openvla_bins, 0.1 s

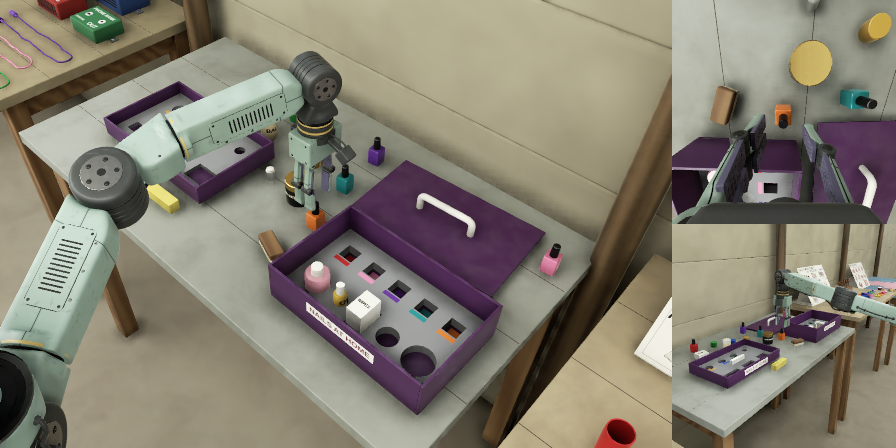R -38 -64 1202, -1 70 72, 67 -53 52, 46. Base. Camera 914, 1 -70 -71

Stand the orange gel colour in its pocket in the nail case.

128 134 134 128 127 127 79 128 128 128
